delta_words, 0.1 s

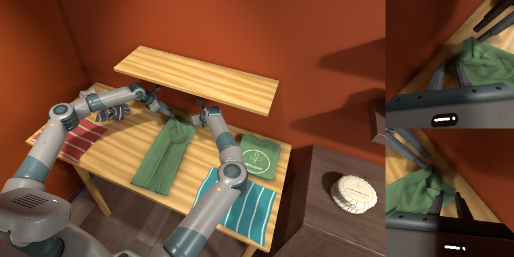R 32 933 902, -25 78 58, 92 1 39, 35. L -109 933 971, 59 77 23, 37 -1 -93, 34. Base. Camera 983, 1 74 67, 100 -2 0

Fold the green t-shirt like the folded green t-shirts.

R right 5 down 5 away 21 tipaway 1 cw 2 L right 10 down 6 away 14 cw 1 open 1 B500500500
